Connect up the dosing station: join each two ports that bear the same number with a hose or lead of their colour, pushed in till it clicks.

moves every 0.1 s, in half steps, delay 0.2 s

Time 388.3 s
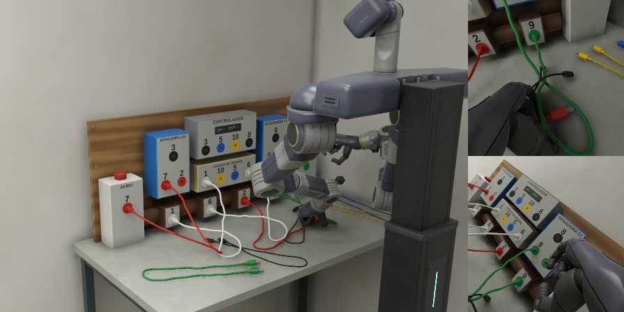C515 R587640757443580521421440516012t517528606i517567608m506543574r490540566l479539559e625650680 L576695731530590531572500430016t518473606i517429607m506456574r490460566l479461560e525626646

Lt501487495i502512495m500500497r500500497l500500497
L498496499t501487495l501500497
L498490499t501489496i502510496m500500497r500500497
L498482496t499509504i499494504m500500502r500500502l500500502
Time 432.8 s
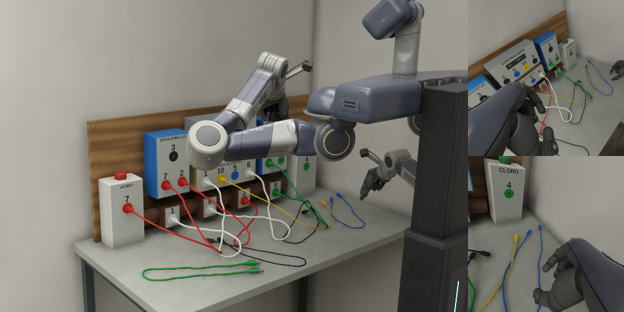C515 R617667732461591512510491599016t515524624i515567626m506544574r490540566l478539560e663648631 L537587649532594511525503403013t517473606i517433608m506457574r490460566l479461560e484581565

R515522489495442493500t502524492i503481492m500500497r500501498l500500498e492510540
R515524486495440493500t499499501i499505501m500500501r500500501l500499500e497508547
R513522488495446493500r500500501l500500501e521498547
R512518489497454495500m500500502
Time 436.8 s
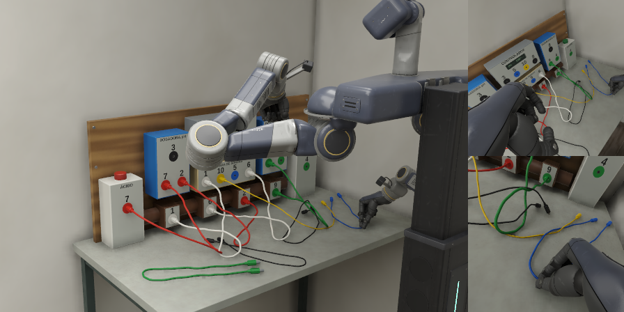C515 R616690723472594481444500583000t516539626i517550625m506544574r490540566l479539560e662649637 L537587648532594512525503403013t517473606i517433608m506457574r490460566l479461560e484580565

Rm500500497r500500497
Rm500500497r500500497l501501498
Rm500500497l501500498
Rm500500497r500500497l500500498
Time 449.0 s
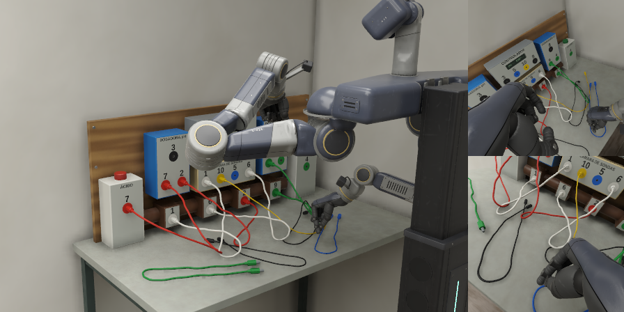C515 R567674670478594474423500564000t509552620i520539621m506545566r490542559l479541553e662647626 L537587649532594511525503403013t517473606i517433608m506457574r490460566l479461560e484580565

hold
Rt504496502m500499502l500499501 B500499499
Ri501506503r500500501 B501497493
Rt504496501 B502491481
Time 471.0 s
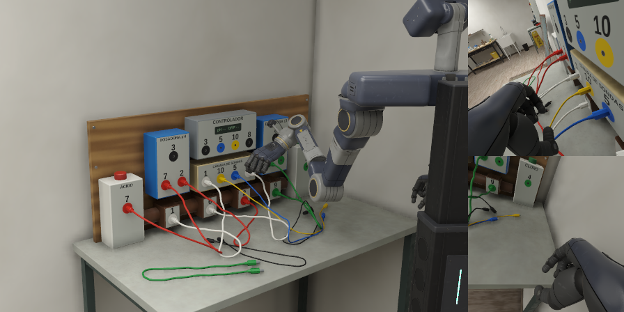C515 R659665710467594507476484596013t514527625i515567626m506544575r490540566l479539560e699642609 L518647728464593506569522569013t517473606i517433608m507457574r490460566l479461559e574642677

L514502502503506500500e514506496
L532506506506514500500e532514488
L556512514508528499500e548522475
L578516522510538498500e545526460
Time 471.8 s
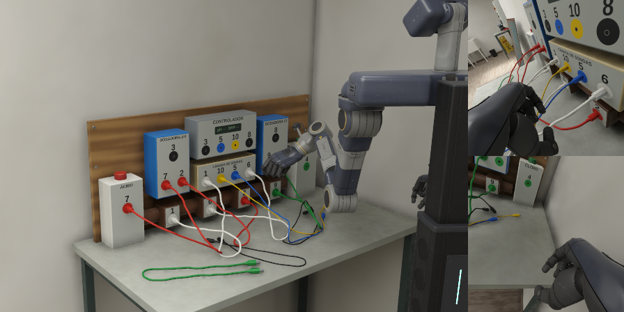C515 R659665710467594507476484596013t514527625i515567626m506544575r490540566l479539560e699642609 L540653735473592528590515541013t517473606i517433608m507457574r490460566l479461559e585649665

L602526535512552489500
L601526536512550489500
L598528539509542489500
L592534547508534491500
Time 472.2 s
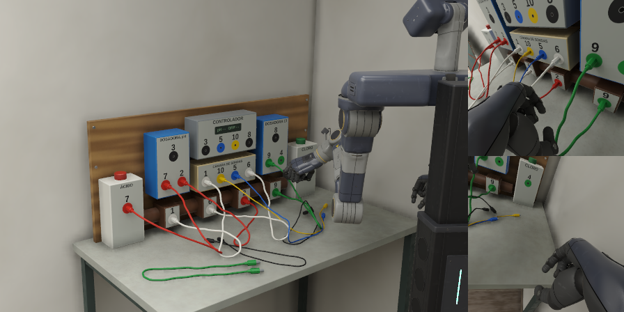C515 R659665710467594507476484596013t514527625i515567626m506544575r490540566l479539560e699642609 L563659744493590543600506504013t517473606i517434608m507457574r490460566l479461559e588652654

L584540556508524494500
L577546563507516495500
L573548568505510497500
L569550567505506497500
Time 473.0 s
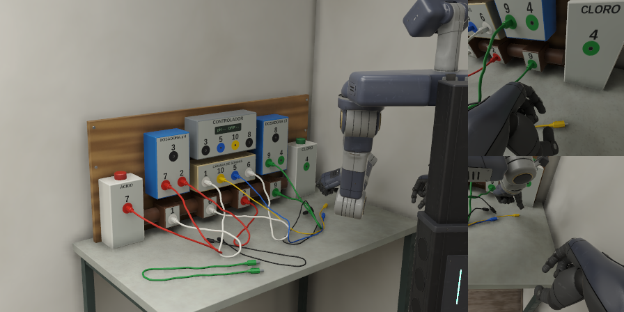C515 R659665710467594507476484596013t514527625i515567626m506544575r490540566l479539560e699642609 L595679769510586550598500481013t517473606i517434608m507457574r490460566l479461559e591649665

L500512503
hold
hold
hold
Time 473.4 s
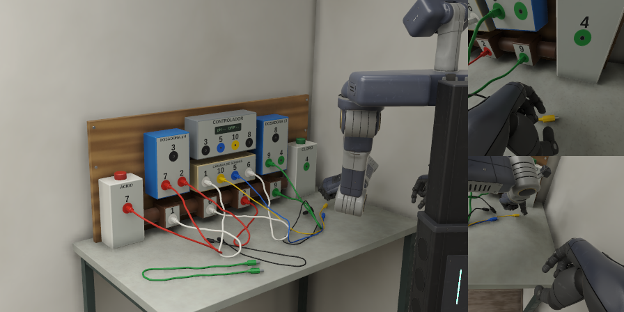C515 R659665710467594507476484596013t514527625i515567626m506544575r490540566l479539560e699642609 L596682771510586550598500480013t517473606i517434608m507457574r490460566l479461559e592648667

hold
hold
L498498499
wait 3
L493508502502508501500
L485520505502516501500
L478532507500524500500
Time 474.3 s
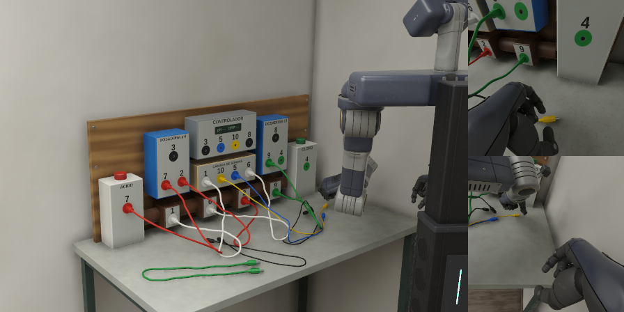C515 R659665710467594507476484596013t514527625i515567626m506544575r490540566l479539560e699642609 L596683772511586550598500478013t517473606i517434608m507457574r490460566l479461559e591649666

L475540510501528498500
L481540507501520498500
L489534504500510500500t500496500i500504500
L497526500t500495500i500505500
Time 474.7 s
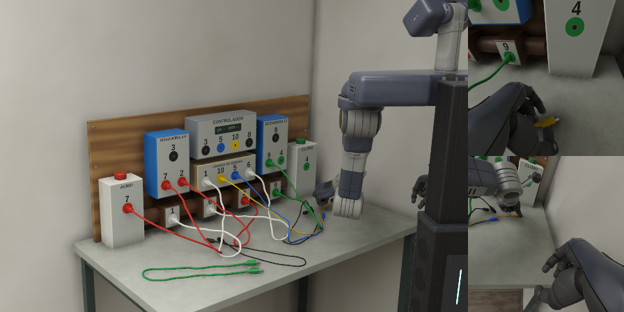C515 R659665710467594507476484596013t514527625i515567626m506544575r490540566l479539560e699642609 L591691774520586548592500462013t517473606i517434608m507457574r490460566l479461559e588650662

L498518499i501505500
Li501505500
Li501505500
Lt500499500i500505500
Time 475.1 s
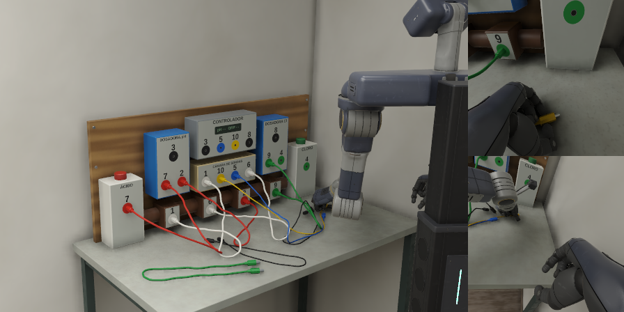C515 R659665710467594507476484596013t514527625i515567626m506544575r490540566l479539560e699642609 L591695774520586547592500461005t517468606i518439608m507457574r490460566l479461559e588650662

Lt500497500i500505500
Lt501495498i501506497r500500499
Lt503483491i504517489m500500497r500500498l500500498
Lt504473481i506525479r500500497
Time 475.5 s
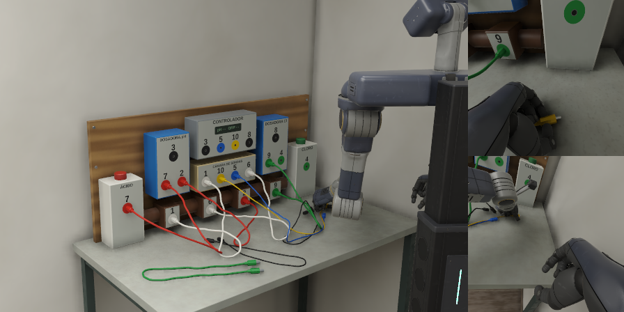C515 R659665710467594507476484596013t514527625i515567626m506544575r490540566l479539560e699642609 L591695774520586547592500461002t517467606i518443609m507457574r490460566l479461559e588650662

Lt505471479i507526478m500500497r500500497l500500497
Lt504471479m500500497r500500497
Lt504474481i506525480m500500497r500500497l501499498
L500494497t503478485i505522484m500500497r500500497l501499498
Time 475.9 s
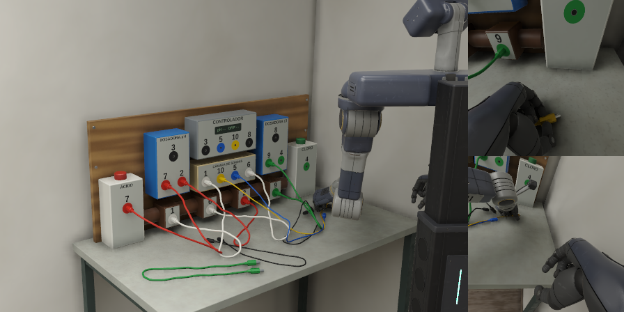C515 R659665710467594507476484596013t514527625i515567626m506544575r490540566l479539560e699642609 L591695774520586547592500461000t518465606i519443608m507456570r490460562l479460556e588650662

L500484497t502482488i504519487m500500497r500500497l500499498
L501468496t501486492i503515491m500500497l500500498
L503450490m500500497r500499497l500500498
L507432482
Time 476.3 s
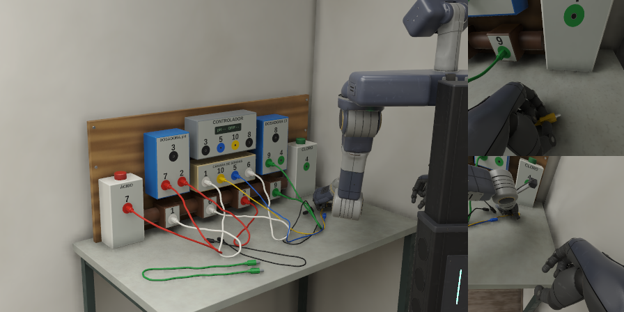C515 R659665710467594507476484596013t514527625i515567626m506544575r490540566l479539560e699642609 L591692774520586547592500461000t518465606i519443608m507456566r490460559l479459554e588650662

L509420474i503514491m500499497l500499498
L506416468500498500500t502484491i503515490r499499499
L498418462500494500500t503481489i504518488
L478424458497484500500t503479486i505520485r499499499
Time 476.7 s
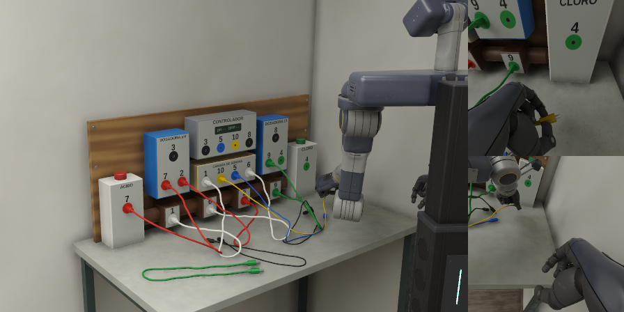C515 R659665710467594507476484596013t514527625i515567626m506544575r490540566l479539560e699642609 L592676769520586548592500461001t518465606i519444608m507456563r490459557l479459552e589651659

L452432454494474500500t503476484i505523483r500498499
L429438450494466500500t504474481i506525480
L415444446494458500500t505471479i507526478
L408448445493454499500
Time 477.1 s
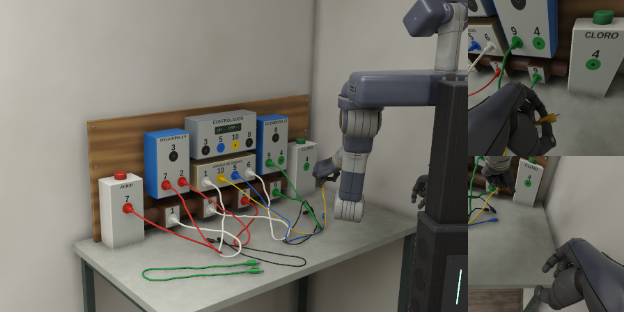C515 R659665710467594507476484596013t514527625i515567626m506544575r490540566l479539560e699642609 L583660759511587548598499478000t518465606i519444608m507455563r490457556l478458551e589651659

L403448444494454498500t504472479
L404446447494456498500
L403446451494456500500
L400446454494458500500e479482543
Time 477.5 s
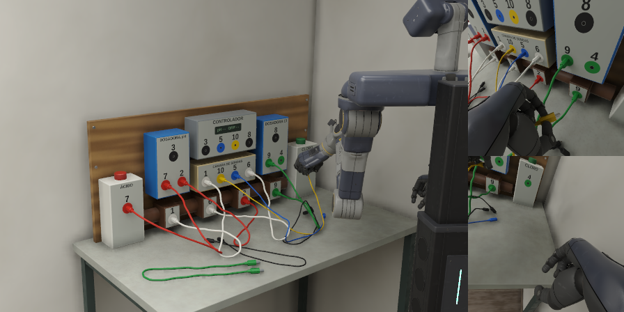C515 R659665710467594507476484596013t514527625i515567626m506544575r490540566l479539560e699642609 L562649747497589546599497511000t518464606i518443608m507455563r490457556l478458551e588650664

L400444457494462500500e472480545
L400444460494466500500t503474480i506526479m500499500
L400444460494466500500t504474480e479472553
L403446462496466502500t503477484i506523483m500499499r500499499l500499499e493468557
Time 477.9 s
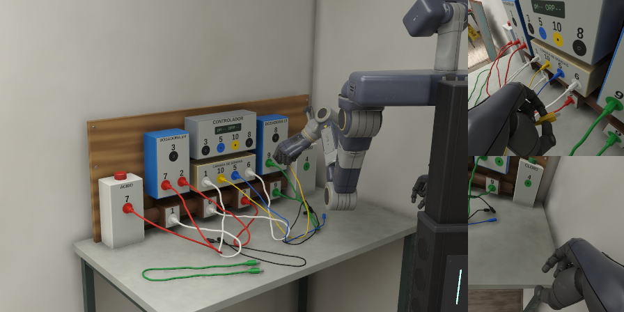C515 R659665710467594507476484596013t514527625i515567626m506544575r490540566l479539560e699642609 L540637738485591539592498539000t518464606i518443608m507455562r490457556l478458551e583645673

L408450469497468500500t502481487i504520486r500499498e505462559
L418462485497476500500t502481488i504519487r500499499e509458557
L431480504497482500500t503478485i505522484e504462548
L446496523499490502500t503475482i505524481m500501501r500500501e494470534
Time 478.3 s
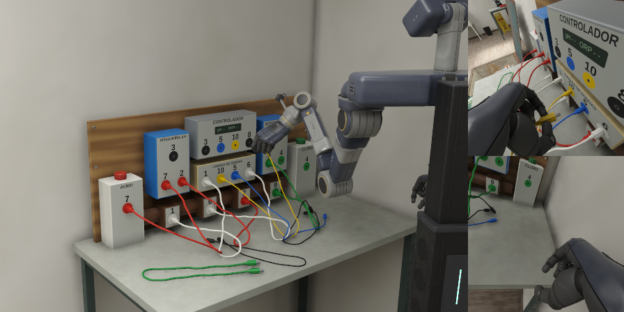C515 R659665710467594507476484596013t514527625i515567626m506544575r490540566l479539560e699642609 L520627732478592533581499558001t518465606i519443608m507454562r490456555l478457550e582637686

L459506533t504473480i506526479
L471510531t504472478i507527477l500501501
L482508521
L492502512t503474480i506525479
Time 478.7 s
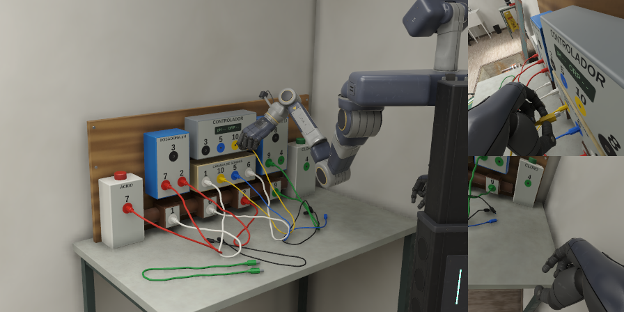C515 R659665710467594507476484596013t514527625i515567626m506544575r490540566l479539560e699642609 L510628738476592531578500562000t518464606i519443608m507455563r490456556l478458550e580632692

L499500504t503478484i506523483m500499499r499500499l500499499
Lt502481488i504519487m500499498r499499498l500499498
Lt501485491i503516490
Lt501487492i503514491l501500500
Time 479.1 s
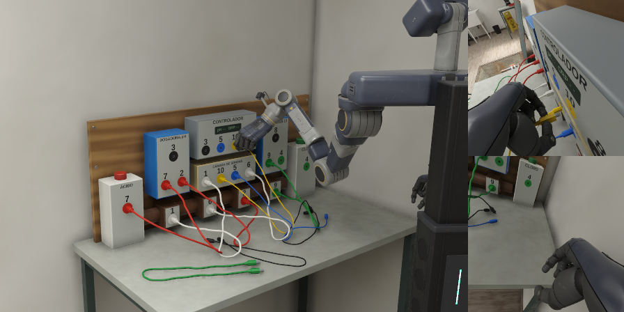C515 R659665710467594507476484596013t514527625i515567626m506544575r490540566l479539560e699642609 L508629740476592531578500562001t518465606i519444608m507454562r490456555l477457550e580631692

Lm500500501r500500501
hold
L503498497
hold
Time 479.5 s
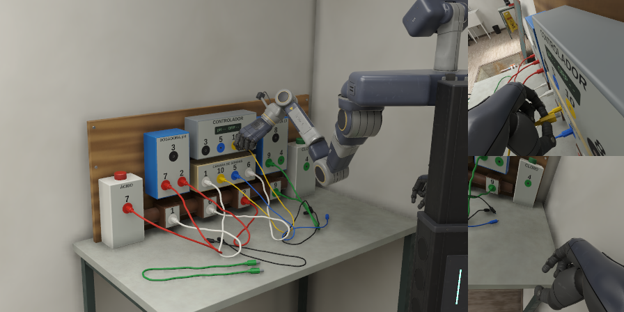C515 R659665710467594507476484596013t514527625i515567626m506544575r490540566l479539560e699642609 L508629740476592531578500562001t518465606i519444608m507454561r490456555l478457550e580631692

hold
hold
hold
hold
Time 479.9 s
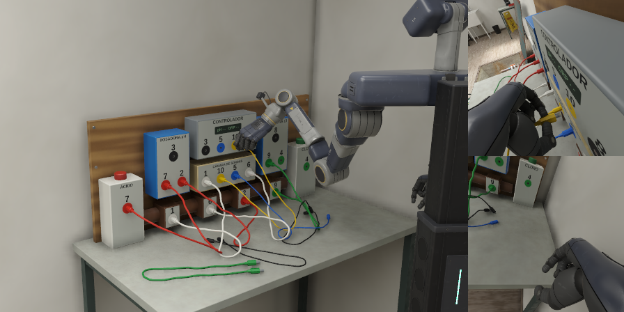C515 R659665710467594507476484596013t514527625i515567626m506544575r490540566l479539560e699642609 L509629740476592531578500562001t518465606i519444608m507454562r490456555l478457550e580631692

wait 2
L499498502502494501500
L495498506503490503500
L492498509503490503500
L491496508503492503500
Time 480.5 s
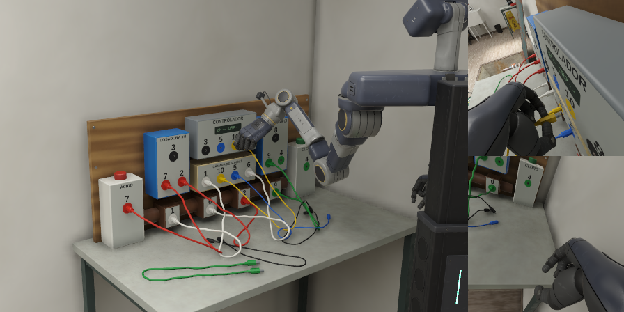C515 R659665710467594507476484596013t514527625i515567626m506544575r490540566l479539560e699642609 L508629740474591531576500565001t518465606i519444608m507454562r490456555l478457550e580631693

L493498505
L495498503502498501500
L497498503
L497498503
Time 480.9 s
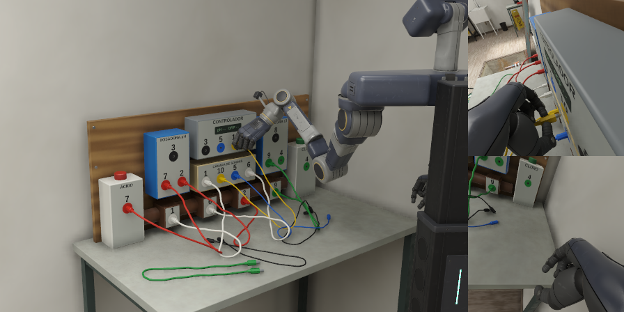C515 R659665710467594507476484596013t514527625i515567626m506544575r490540566l479539560e699642609 L506629742471591531574500568001t518465606i519444608m507454562r490456555l478457550e579629694

L497498503
L497498503
L496498505
L496498505
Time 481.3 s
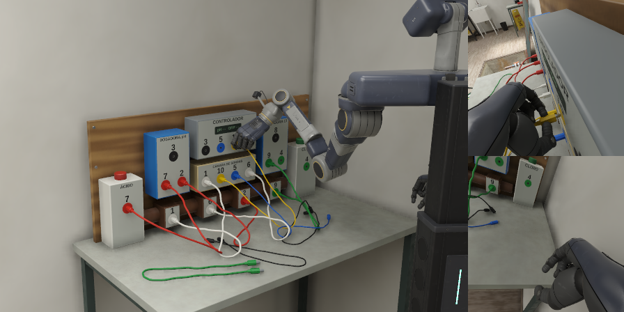C515 R659665710467594507476484596013t514527625i515567626m506544575r490540566l479539560e699642609 L505629743471590531573500568001t518465606i519444608m507454562r490456555l478457550e578628695

L496498505t502484491i503515490m500501501r500501500l500501501
L496498505t503481489i504518488
Lt503479487i504520486
Lt504476484i505523483
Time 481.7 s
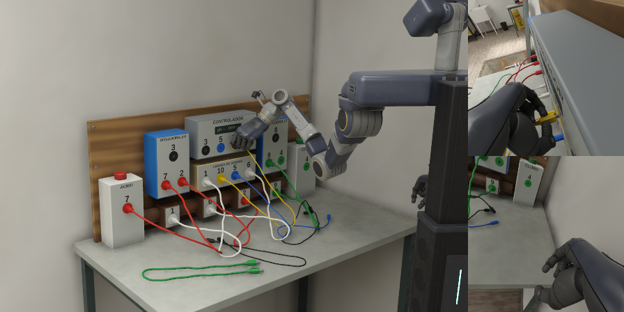C515 R659665710467594507476484596013t514527625i515567626m506544575r490540566l479539560e699642609 L505628744471591531573500568001t517465606i519444608m507455563r490457556l478458551e578628695

Lt505474481i506525480
Lt506472479i507527478
L499498504
L495498509500498500500t505472479
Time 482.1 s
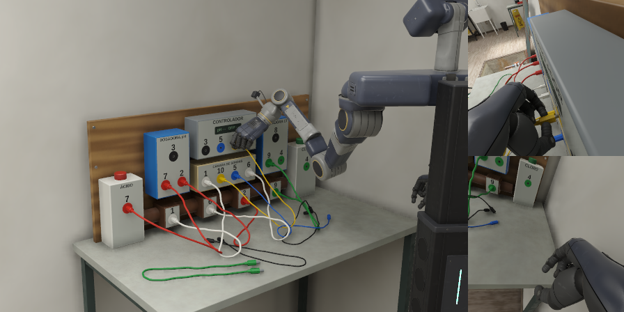C515 R659665710467594507476484596013t514527625i515567626m506544575r490540566l479539560e699642609 L505628744471590531573500568000t517465606i518443608m507455563r490457556l478458551e578628695

L492498512500496500500
L491498513
L490500518502498501500
L490500521502496501500
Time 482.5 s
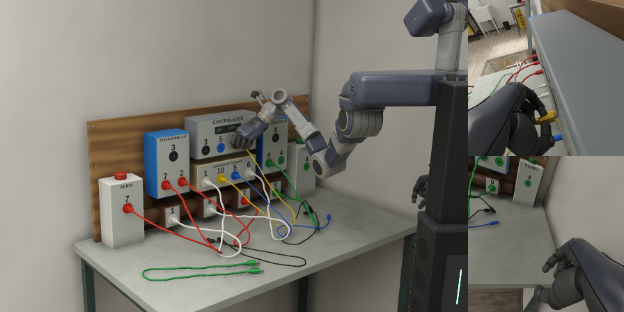C515 R659665710467594508476484596013t514527625i515567626m506544575r490540566l479539560e699642609 L504628745471591530572500570000t516464605i518443608m507455563r490457556l478458551e577626696

L489500522500496500500
hold
L494500516
hold
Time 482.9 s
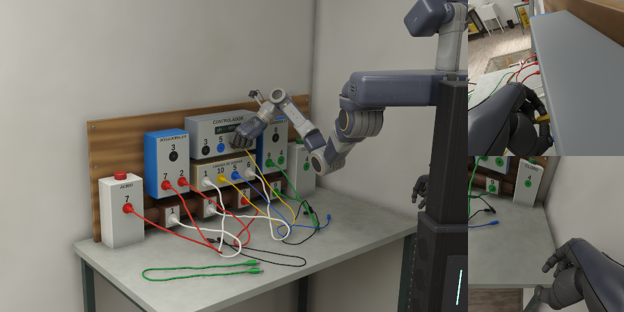C515 R659665710467594508476484596013t514527625i515567626m506544575r490540566l479539560e699642609 L503628746470591529569500572000t514463605i518442608m507455563r490457556l478458551e577624698

hold
L497500510t506480486i505523484
L498500506t502492496i502509496
L500500503t500501500i500500501
L503502503t500502500i500498500
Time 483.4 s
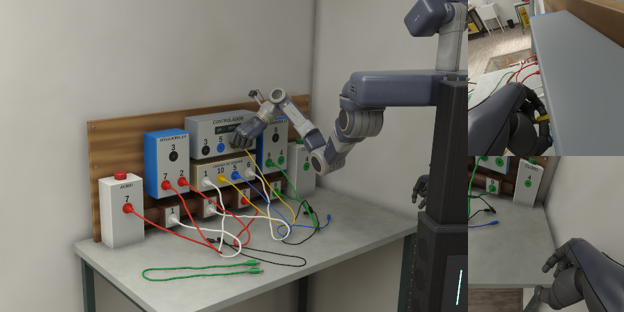C515 R659665710467594508476484596013t514527625i515567626m506544575r490540566l479539560e699642609 L503628746470590530569499572000t514463605i518442608m507455563r490457556l478458551e577625698

L504502501t500503500i499497500
Lt500504501i499497499
Lt502508501i499494499m500501505r500502504l501501504
L504496495i499494499m500501506r500501504l501501503
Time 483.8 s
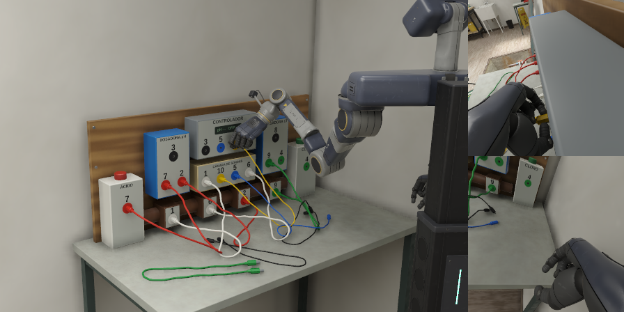C515 R659665711467594507476484596013t514527625i515567626m506544575r490540566l479539560e699642609 L503629747470590530570500572004t514466605i518438609m507455563r490457556l478458551e577625697

L508488488t503504500m499500507r500502507l501502506
L515478479i500499500m499500506l500500503
L532464459i500501500m500500505r500500504l500500503
L550454438r500500502l500500502e541512495
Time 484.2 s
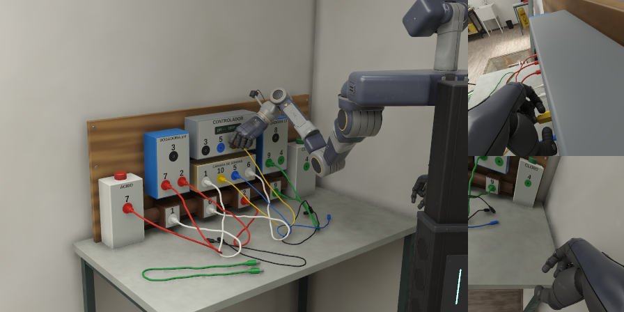C515 R659665710467594507476484596013t514527625i515567626m506544575r490540566l479539560e699642609 L504627745470591530570500572014t516473606i517432608m506456570r490459561l478460556e578626697

L565450418i500501500m500500502r500500502e572510499
L571454411t500500501e585504499
L559466424r500500502l501500501e572500499
L541478446e549496498
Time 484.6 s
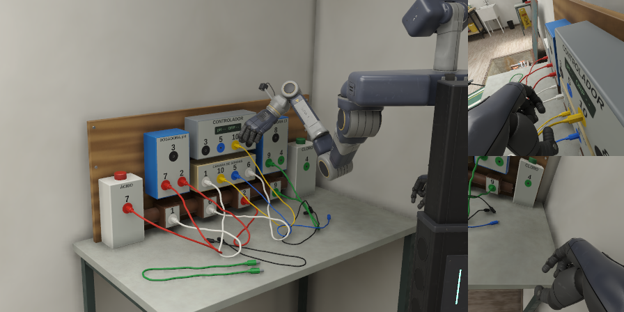C515 R659665710467594507476484596013t514527625i515567626m506544575r490540566l479539560e699642609 L516618731470590531570499571013t517473606i517433608m506456574r490459565l478460558e591628696

L519490472e527496499
Ll500501501
hold
L500498497
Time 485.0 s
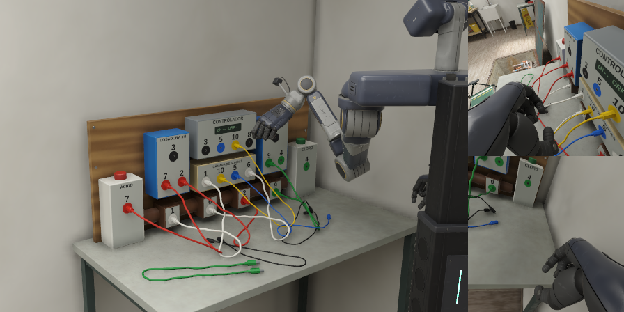C515 R659665710467594507476484596013t514527625i515567626m506544575r490540566l479539560e699642609 L523614722470590530570500571013t517473607i517433608m506456574r490459566l479460559e598627696

L503500497
L513510498500504503500e519508490
L526524501499512504500e541516477
L548546502496522505500e561532450
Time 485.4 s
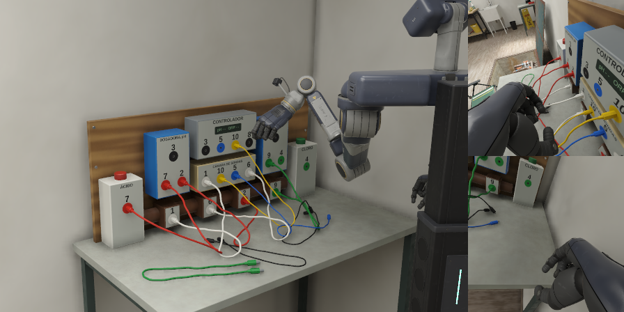C515 R659665710467594507476484596013t514527625i515567626m506544575r490540566l479539560e699642609 L523614722470590530570500571013t517473607i517433608m506456574r490459566l478461560e599628695

L568566503496528507500e556556416
L583582505497534510500e532576383
L588590504497540510500e505580362
L588594504497542510500
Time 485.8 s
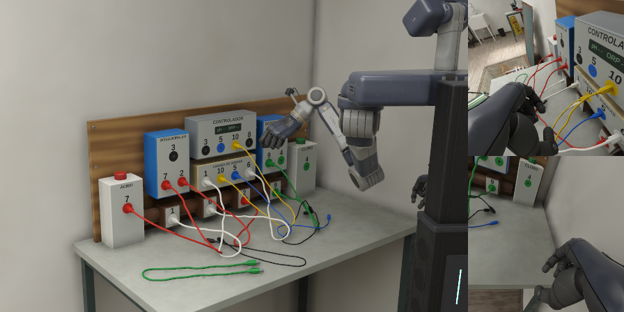C515 R659665710467594507476484596013t514527625i515567626m506544575r490540566l479539560e699642609 L535626723471590533581505558013t517473607i517433608m506456574r490459566l478461560e610640677

L588594504498540509500
L590594509499540507500
L590592514500538506500
L590588524503536500500
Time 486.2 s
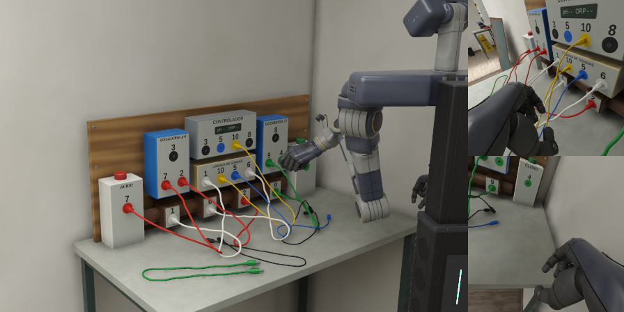C515 R659665710467594507476484596013t514527625i515567626m506544575r490540566l479539560e699642609 L555646725474588540594514530013t517473607i517433608m506456574r490459566l478461560e600652647

L589584531504532493500
L589580537506530487500
L590576543506528484500
L581568540503524484500
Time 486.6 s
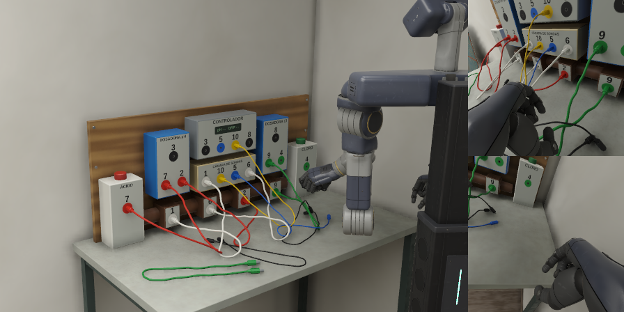C515 R659665710467594507476484596013t514527625i515567626m506544575r490540566l479539560e699642609 L575666731487587548599512506013t517473607i517433608m506456574r490459566l478461560e590654637

L569558536503520487500
L549540526503516490500
L530522515501510493500
L512508505
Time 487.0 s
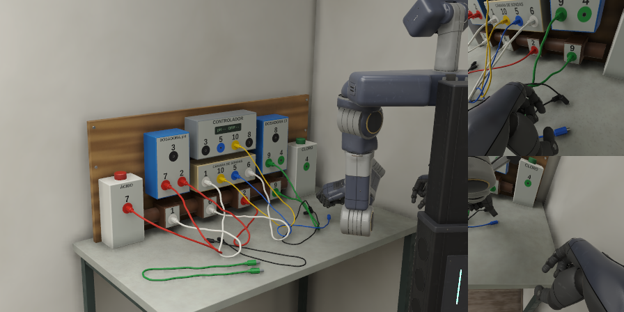C515 R659665710467594507476484596013t514527625i515567626m506544575r490540566l479539560e699642609 L592680740504586551599502489013t517473607i517433608m506456574r490459566l478461560e592654639

L503502500
hold
hold
hold
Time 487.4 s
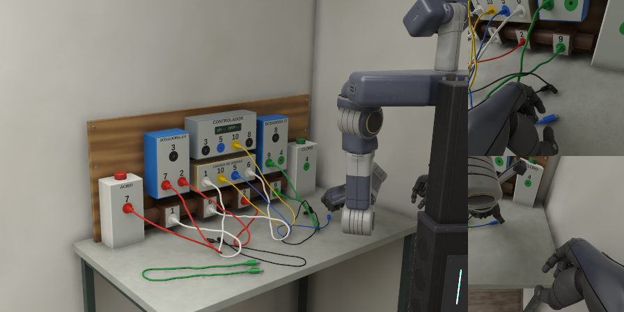C515 R659665710467594507476484596013t514527625i515567626m506544575r490540566l479539560e699642609 L595682742507586551599500486013t517473607i517433608m506456574r490459566l478461560e592654639

hold
L497498497
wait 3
L493510502
L488520505
L481532510500502500500
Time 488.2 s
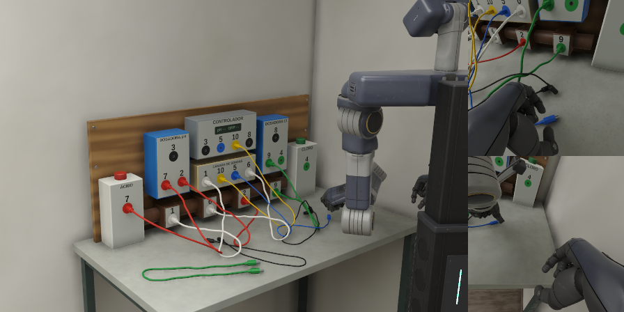C515 R659665710467594507476484596013t514527625i515567626m506544575r490540566l479539560e699642609 L594682742507586551599500486013t517473607i517433608m506456574r490459566l478461560e592654639

L478540510
L482542508
L490536505t501496500i501504500
L497526500t501495500i501505500
